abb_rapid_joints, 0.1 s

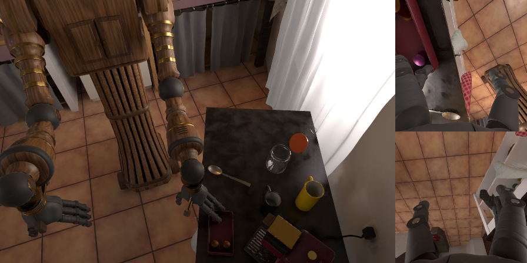R joints 53 0 62 0 -115 -90, 699 -237 1114, 0 0 -100, 0 100 0, 126, tips 0 -75 145, 23 74 147, 0 74 147, -23 74 147. L joints 44 -6 46 -4 -84 56, 702 167 916, 10 -1 -99, -61 -79 -5, 114, tips 0 67 146, 23 -100 132, 0 -65 147, -23 -100 132. Torso joints 907. Camera 1067 69 1870, -58 18 -79, 32 95 -2
T_ROB_R: MoveAbsJ [53.4,0.0,61.8,0.0,-115.2,-90.0], vmax, fine, tool0;
T_ROB_R: g_MoveTo 126.1;
T_ROB_R: Set_thumb [0.0,-75.3,145.1];
T_ROB_R: Set_index [23.0,73.6,146.7];
T_ROB_R: Set_middle [0.0,73.6,146.7];
T_ROB_R: Set_ring [-23.0,73.6,146.7];
T_ROB_L: MoveAbsJ [43.6,-6.2,45.6,-4.1,-83.6,56.2], vmax, fine, tool0;
T_ROB_L: g_MoveTo 113.9;
T_ROB_L: Set_thumb [0.0,66.7,145.6];
T_ROB_L: Set_index [23.0,-99.9,131.6];
T_ROB_L: Set_middle [0.0,-64.9,147.1];
T_ROB_L: Set_ring [-23.0,-99.9,131.6];
Set_torso [907.1];

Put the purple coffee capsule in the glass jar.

T_ROB_R: MoveAbsJ [53.4,0.0,61.7,0.0,-115.1,-90.0], vmax, fine, tool0;
T_ROB_L: MoveAbsJ [44.9,-6.1,42.2,-3.9,-81.4,56.4], vmax, fine, tool0;
T_ROB_L: g_MoveTo 117.9;
T_ROB_L: Set_thumb [0.0,68.4,144.4];
T_ROB_L: Set_index [23.0,-102.7,129.0];
T_ROB_L: Set_middle [0.0,-67.5,146.3];
T_ROB_L: Set_ring [-23.0,-102.7,129.0];
